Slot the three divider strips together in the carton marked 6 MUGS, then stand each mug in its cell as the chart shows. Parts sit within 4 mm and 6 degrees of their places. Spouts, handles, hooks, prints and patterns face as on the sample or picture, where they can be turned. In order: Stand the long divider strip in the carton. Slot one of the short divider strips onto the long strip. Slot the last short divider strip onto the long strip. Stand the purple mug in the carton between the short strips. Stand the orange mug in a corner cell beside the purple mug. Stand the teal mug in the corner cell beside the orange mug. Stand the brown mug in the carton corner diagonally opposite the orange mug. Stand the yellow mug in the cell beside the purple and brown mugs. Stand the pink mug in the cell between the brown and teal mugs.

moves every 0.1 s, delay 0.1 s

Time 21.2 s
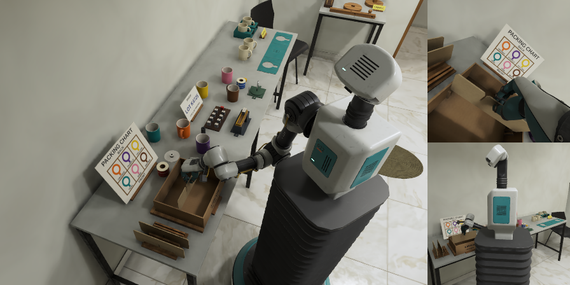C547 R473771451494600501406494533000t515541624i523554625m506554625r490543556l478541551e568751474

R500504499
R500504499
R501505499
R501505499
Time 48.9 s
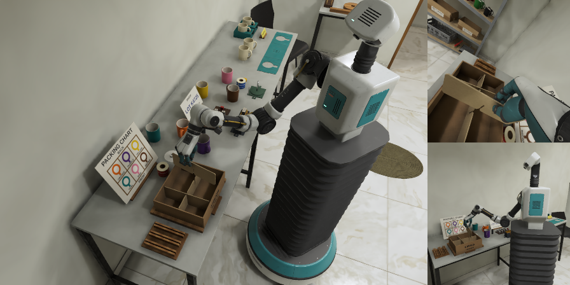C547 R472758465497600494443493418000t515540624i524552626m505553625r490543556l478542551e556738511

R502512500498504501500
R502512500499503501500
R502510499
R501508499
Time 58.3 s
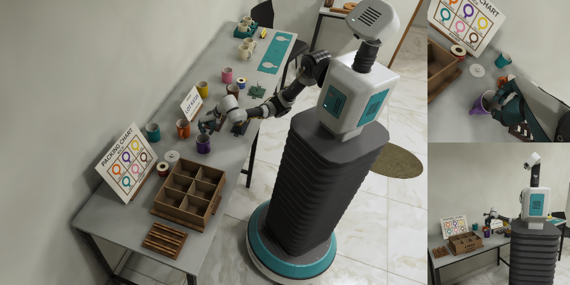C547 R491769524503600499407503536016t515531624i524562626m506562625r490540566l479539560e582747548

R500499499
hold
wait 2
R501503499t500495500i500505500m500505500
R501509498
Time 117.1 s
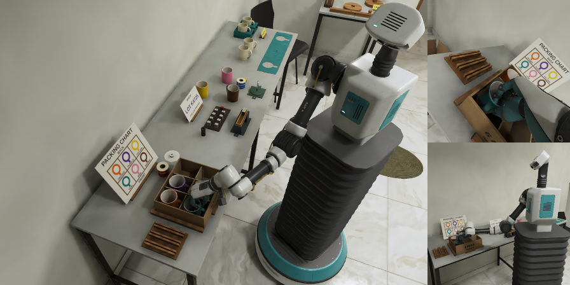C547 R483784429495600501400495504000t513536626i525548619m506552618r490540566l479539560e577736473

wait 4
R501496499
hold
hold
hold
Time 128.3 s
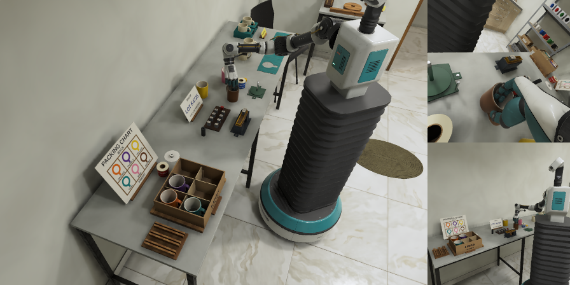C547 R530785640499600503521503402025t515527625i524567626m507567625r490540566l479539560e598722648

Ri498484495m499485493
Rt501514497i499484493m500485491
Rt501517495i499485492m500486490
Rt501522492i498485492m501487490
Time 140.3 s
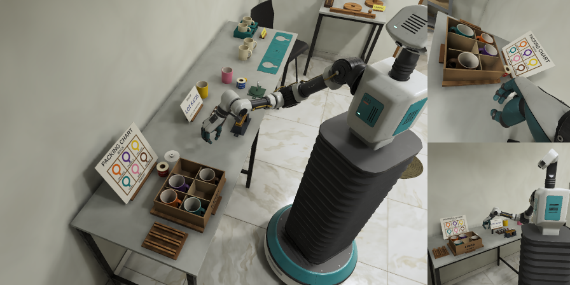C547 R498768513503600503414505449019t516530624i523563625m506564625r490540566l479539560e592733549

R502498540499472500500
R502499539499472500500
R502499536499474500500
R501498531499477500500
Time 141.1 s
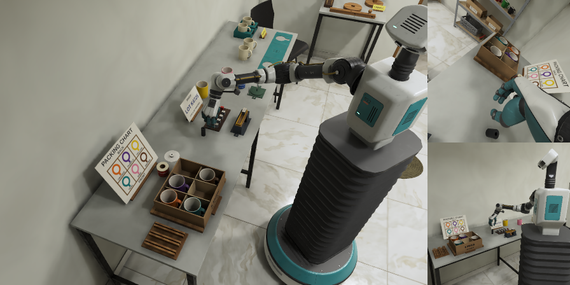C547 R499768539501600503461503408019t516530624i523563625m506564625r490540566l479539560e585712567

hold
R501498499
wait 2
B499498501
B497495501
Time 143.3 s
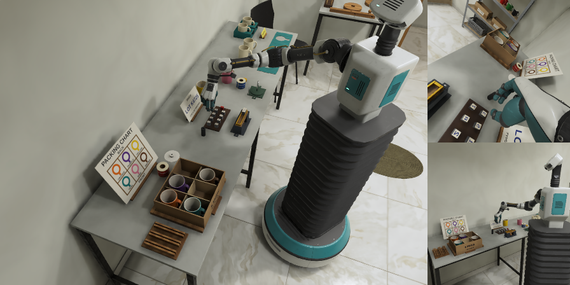C547 R497768572501600503467503406019t516530624i523563625m506564625r490540566l479539560e581712604

B478464508
B478463508
B478463508
B478463508
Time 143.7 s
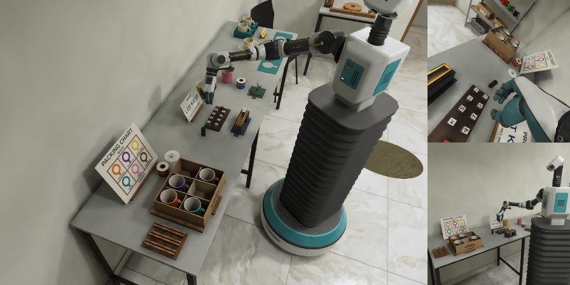C547 R496768587501600503469503405019t516530624i523563625m506564625r490540566l479539560e579712621

B477462508
B477462508
B477463508
B478465507
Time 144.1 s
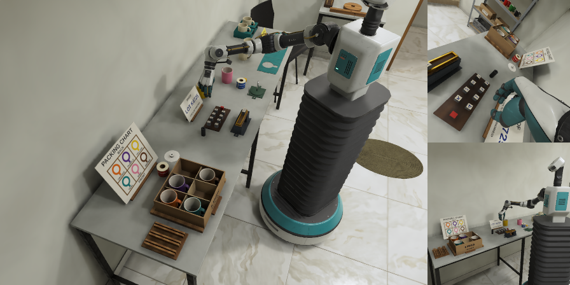C547 R494768602501600503471503404019t516530624i523563625m506564625r490540566l479539560e576712638

B478465507
B479465508
B480466508
B480467507
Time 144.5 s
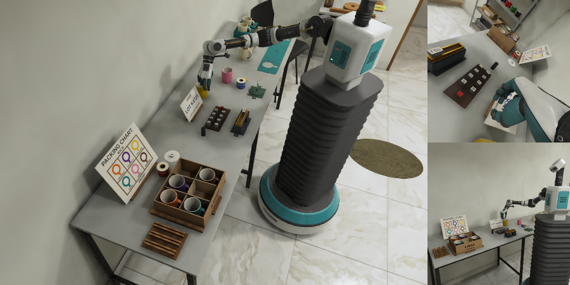C547 R492768617501600503474503404019t516530624i523563625m506564625r490540566l479539560e573712655

B481469506
B482470506
B483472506
B484474506
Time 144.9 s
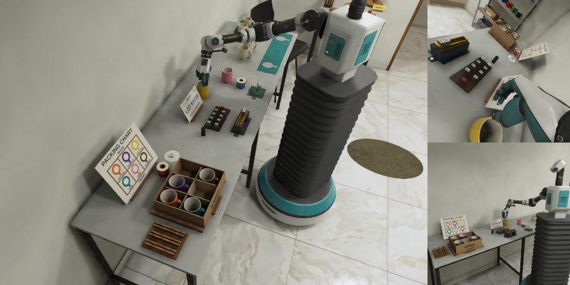C547 R489768630501600503476503403019t516530624i523563625m506564625r490540566l479539560e570712669

B485475505
B486477505
B487480505
B489482504
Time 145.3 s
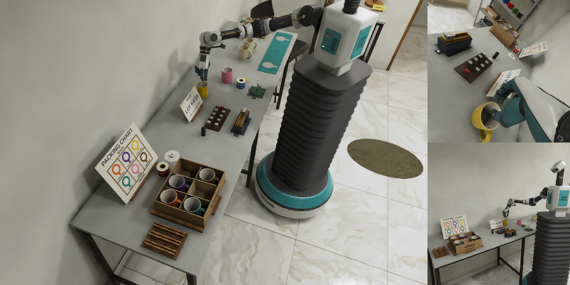C547 R487768640501600503477503403019t516530624i523563625m506564625r490540566l479539560e567712681

B490484503
B491486503
B493488503
B495491502
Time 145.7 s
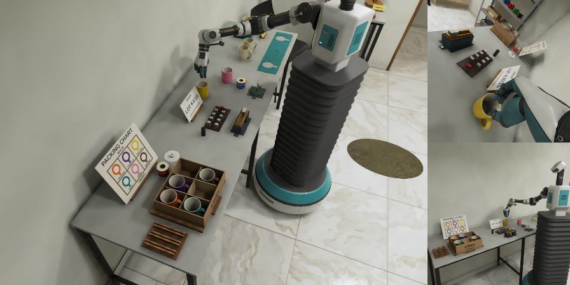C547 R486768647501600503478503402019t516530624i523563625m506564625r490540566l479539560e566712688

B496494501
B498496501
hold
hold
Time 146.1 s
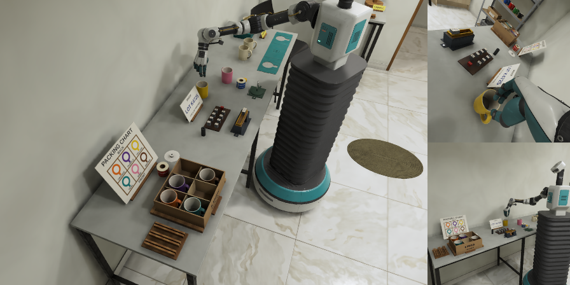C547 R485768649501600503479503402019t516530624i523563625m506564625r490540566l479539560e565712691

R501499499t499499500i500502500m500502500
R501504499t499496500i500504500m500504500
R501510500500499500500
R501516499
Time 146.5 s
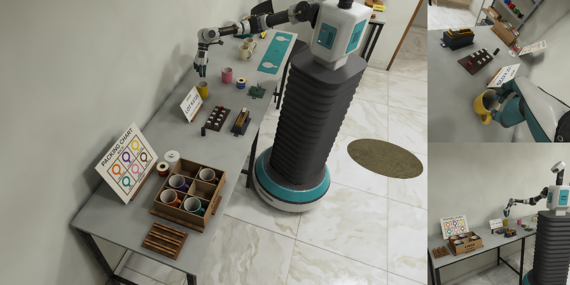C547 R485769649501600503479503402021t515529624i523565625m506565625r490540566l479539560e564712691

R501519498500499500500
R501516497500499500500
R501511498
hold
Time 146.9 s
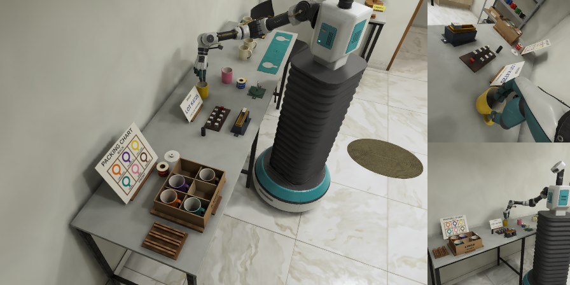C547 R485777648501600503481503402026t515526624i523567625m506567625r490540566l479539560e564718685

R501500499
hold
R502498500500499500500
hold
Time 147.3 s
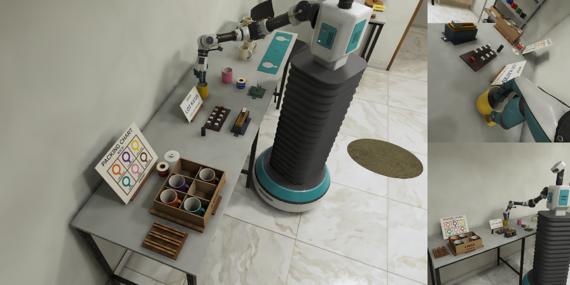C547 R485778648501600503481503402026t515526624i523567625m506567625r490540566l479539560e564718685

hold
R501498499
R501499499
R502502499501501501500
R502504500
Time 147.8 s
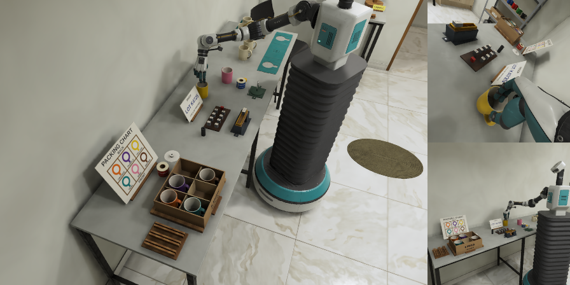C547 R485778648501600503482503402026t515526624i523567625m506567625r490540566l479539560e564718685

R502504500
R501504500
R501504499
R501504499
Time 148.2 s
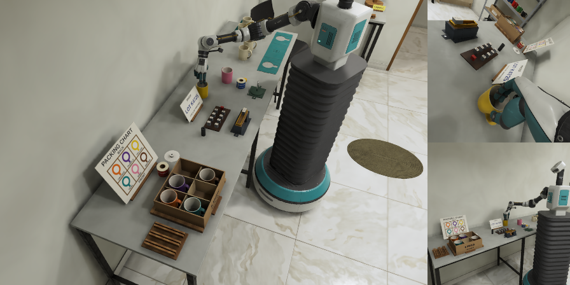C547 R485781649500600504481504402026t515526624i523567625m506567625r490540566l479539560e565719684

R501504499
R501504500
R502504500
R502504500
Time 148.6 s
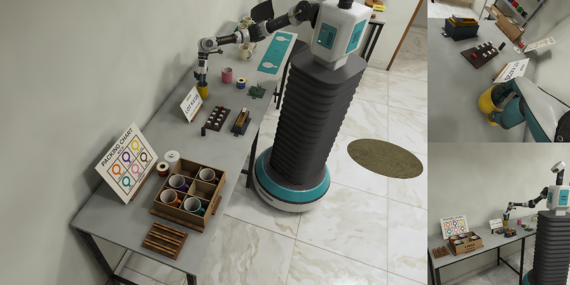C547 R485783648500600504481504402026t515526624i523567625m506567625r490540566l479539560e564720683

R502504499
R501502499
hold
hold
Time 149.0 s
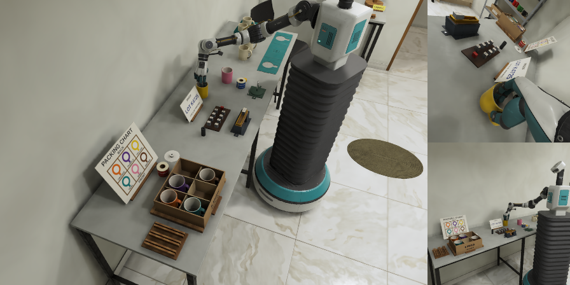C547 R485786648500600504481504402026t515526624i523567625m506567625r490540566l479539560e564721681

hold
Rt502515500i498492500m498490500
Rt502517499i498484495m498484493
Ri498484495m499484493
Rt502515497i498484493m501485491
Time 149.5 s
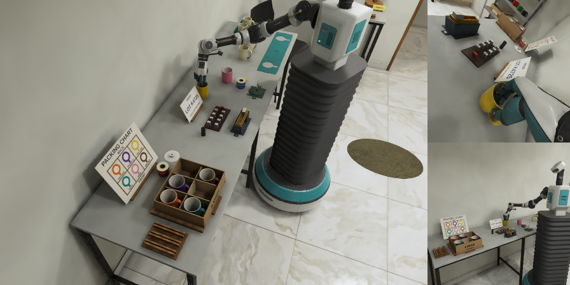C547 R485786649500600504481504402009t516535625i522559625m504558624r490540566l479539560e564721681

Rt502518495i498485492m501486490
Rt502523492i499485492m500486490
Rt502529488i500486492m500488491
Rt501532486
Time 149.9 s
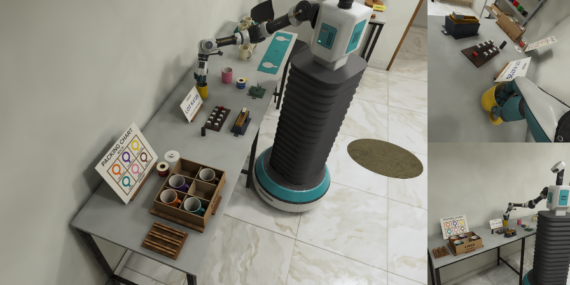C547 R485786649500600504481504402000t517536626i521551621m505549618r490540566l479539560e564721681

Rt501535485
Rt501536483
hold
hold
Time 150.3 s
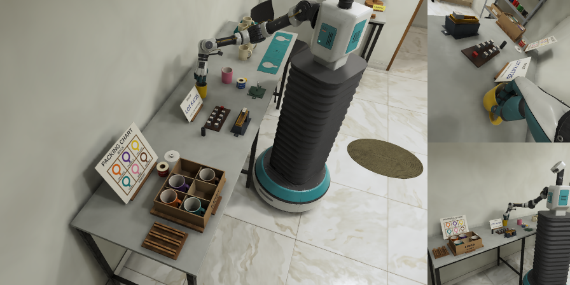C547 R485786649500600504481504402000t517538625i519553621m504549618r490540566l479539560e564721681

R502490500
R502480500
R501467500
R501457499
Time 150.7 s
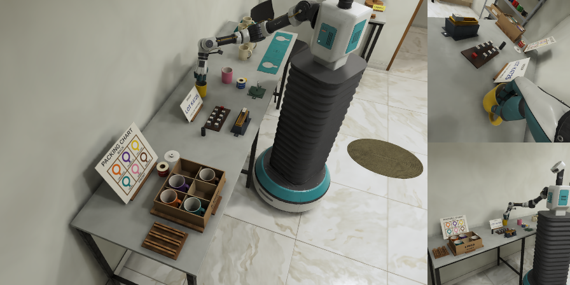C547 R485782649500600504481504402000t517538625i519553621m504549618r490540566l479539560e565720683

R501448499
R502445499
R502444496500503500500
R502449489500507499500
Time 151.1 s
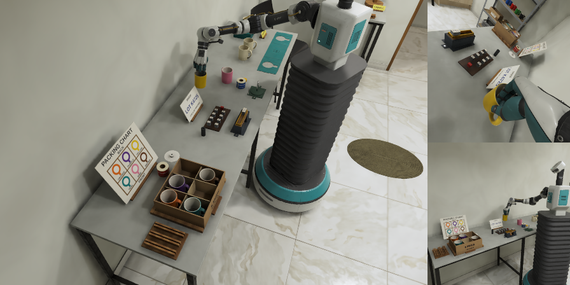C547 R485763648500600504481504402000t517538625i519553621m504549618r490540566l479539560e564710692

R503465476500516499500
R504483463501524499500
R504494456501529499500
R503497455500530499500
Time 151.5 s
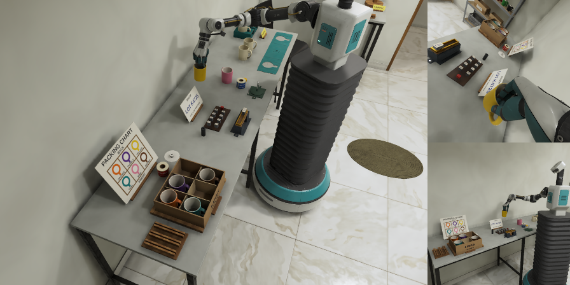C547 R486749640502600505461506408000t517538625i519553621m504549618r490540566l479539560e564705696

R503498455500530500500
R503498456501530500500
R503497456501530499500
R504497457501530499500
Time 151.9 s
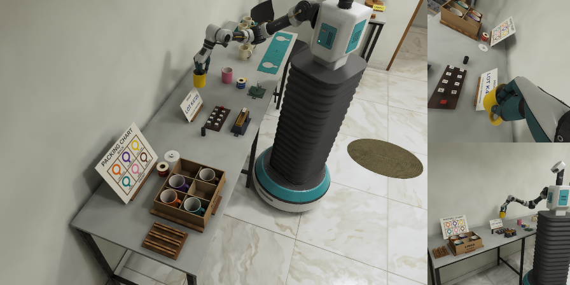C547 R487749621506600504426507433000t517538625i519553621m504549618r490540566l479539560e565725677

R504498457501530499500
R504498457501529499500
R504498457501529499500
R505498457501529498500
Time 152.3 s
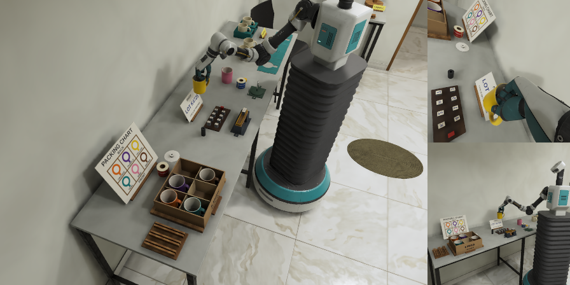C547 R488749603509600501405509470000t517538625i519553621m504549618r490540566l479539560e569736644

R505498457501529498500
R505498458500529499500
R504498462500526500500
R504498467500523500500
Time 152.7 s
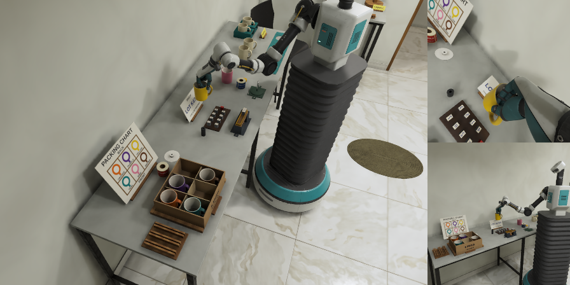C547 R489748585512599496401512512000t517538625i519553621m504549618r490540566l479539560e573732617

R503497476500517500500
R503497485500511500500
R502498493501506500500
R502498498
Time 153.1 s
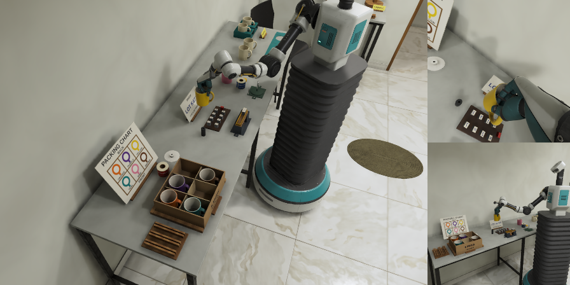C547 R490748574511599493408513537000t517538625i519553621m504549618r490540566l479539560e574726605

hold
hold
hold
hold
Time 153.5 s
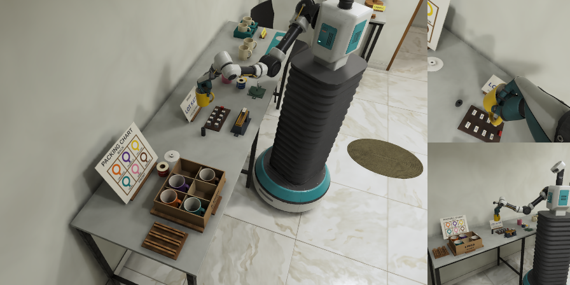C547 R490749573511599494409513539000t517538625i519553621m504549618r490540566l479539560e574725604

hold
R501498501
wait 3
B501501500
B505505499
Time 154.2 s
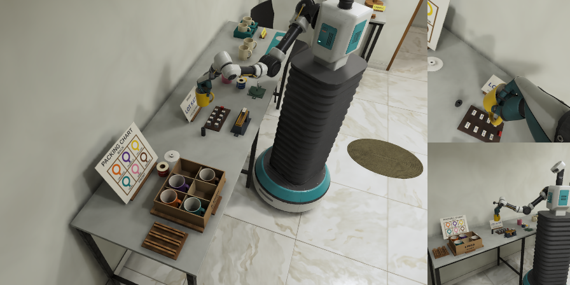C547 R490749574511599494409513539000t517538625i519553621m504549618r490540566l479539560e573725604

R502498499 B510511497
B516518495
B521524494
B526529493
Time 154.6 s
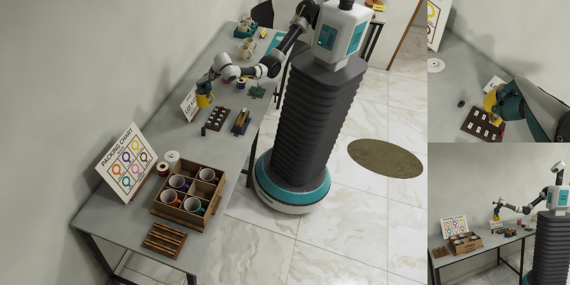C547 R489749570511599493409513540000t517538625i519553621m504549618r490540566l479539560e573725598

R500498498500500500500 B531534491
B535539490
B538542489
B540545488
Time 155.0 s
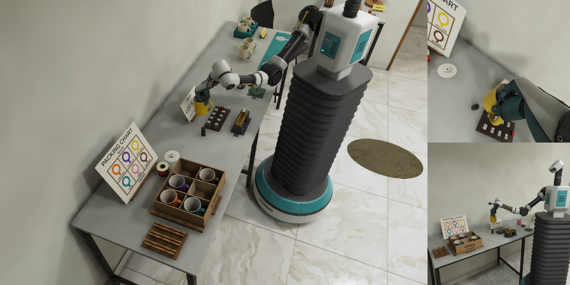C547 R487749554511599493410513542000t517538625i519553621m504549618r490540566l479539560e572725581

B543548487
B545550487
B546551487
B547552487
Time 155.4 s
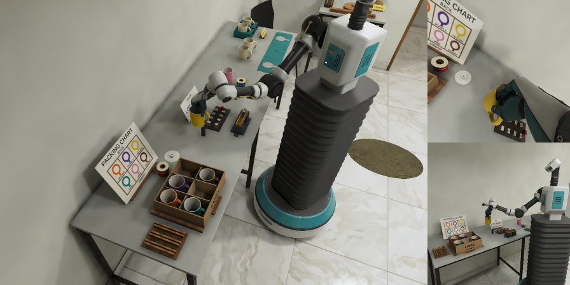C547 R483749532510599493412513545000t517538625i519553621m504549618r490540566l479539560e569725556

B547552486
B546551487
B545550487
B543547488
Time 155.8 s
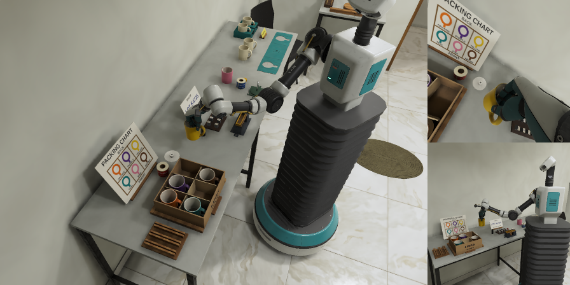C547 R478749508510599492414513549000t517538625i519553621m504549618r490540566l479539560e564725529

B540544488
B536540490
B532536491
B529532492
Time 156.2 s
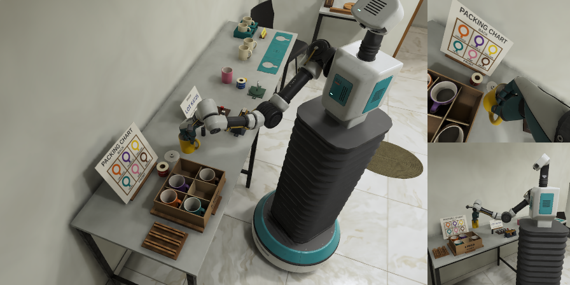C547 R472749488510599492416513552000t517538625i519553621m504549618r490540566l479539560e560726506

B524527492
B519522494
B514516496
B509510498
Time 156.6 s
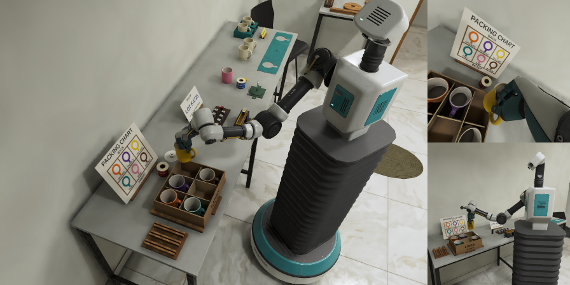C547 R469749475510599492417513554000t517538625i519553621m504549618r490540566l479539560e557726492

hold
hold
hold
R502505498501500501500 B500500500
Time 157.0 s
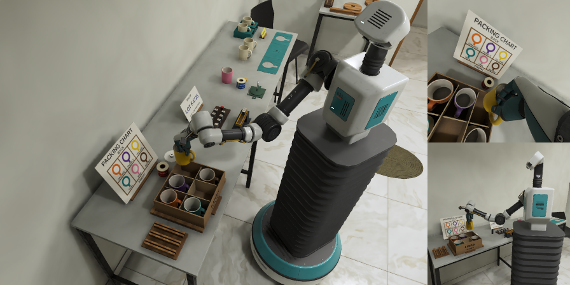C547 R468749473510599492417513554000t517538625i519553621m504549618r490540566l479539560e556726489

R502513493502500502500
R503522492502500503500
R503524496501500504500
R504521500501500503500
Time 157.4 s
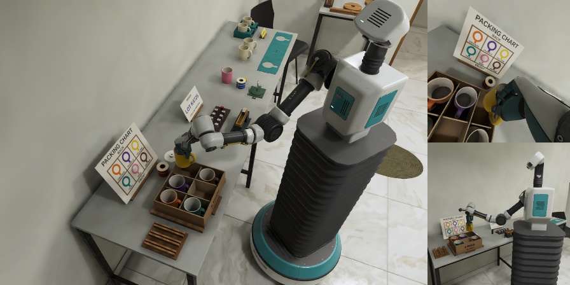C547 R468755472508599493417510554000t517538625i519553621m504549618r490540566l479539560e558727488

R503516501
R502513501
R501512500
R501515500
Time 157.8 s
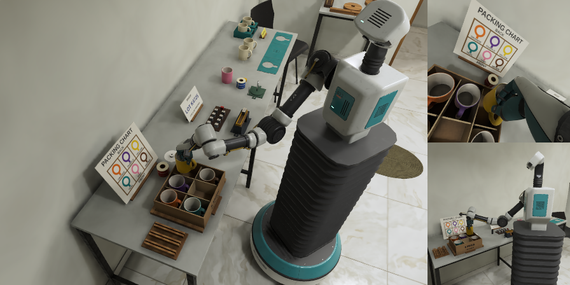C547 R469763472505600494416508554000t517538625i519553621m504549618r490540566l479539560e561731489

R502519500
R503523500
R502524500
R502524500
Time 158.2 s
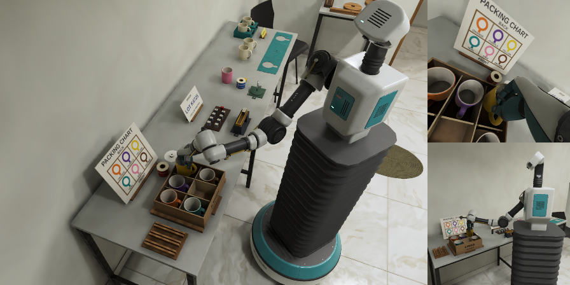C547 R469772472505600494417508555000t517538625i519553621m504549618r490540566l479539560e563732490

R502522501
R502517500
R502511500
hold
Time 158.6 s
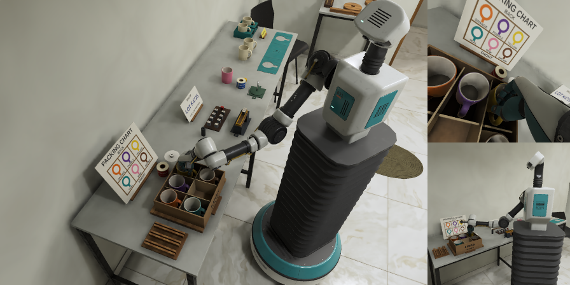C547 R469783472505600494417508555000t517538625i519553621m504549618r490540566l479539560e563733491

R501499500
R501497500
hold
hold
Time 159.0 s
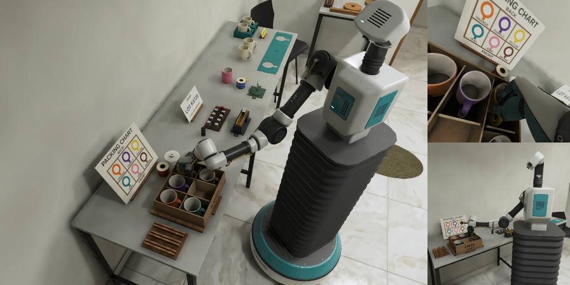C547 R469784472505600494417508554000t517538625i519553621m504549618r490540566l479539560e563733491

hold
hold
R501497499
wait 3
R502497500
R503497501
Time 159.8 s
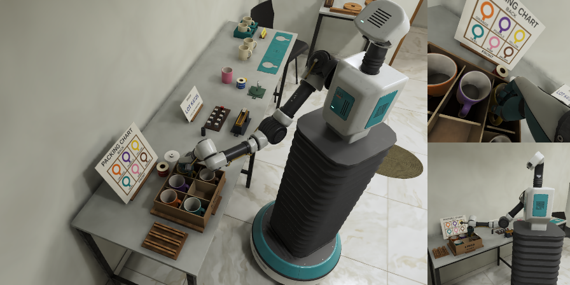C547 R469784472505600494417508555000t517538625i519553621m504549618r490540566l479539560e563733491

hold
hold
hold
R501501500t498503498i501492496m501494496
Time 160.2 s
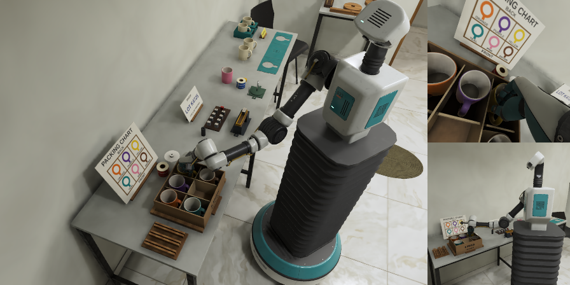C547 R470784472505600494417508554000t517538625i519553621m504549618r490540566l479539560e564734491

R501504500500500501500t500499500i500499500m500499500
R501503500t500499500i500503501m500502501
Rt500499499i499506501m499505501
R501501500t500498500i499506501m499506501
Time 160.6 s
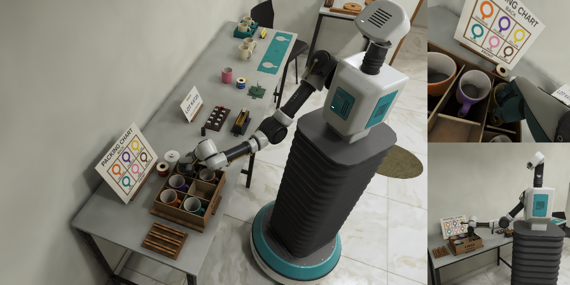C547 R470785472504600494417507555002t517534626i519553621m505549618r490540566l479539560e564734491

R501498500i499503500
R502490500t500496500i500499500m500501501
R502480500t499495499i502500501m501503503
R502466500500499500500t499497499i504503503m501506505
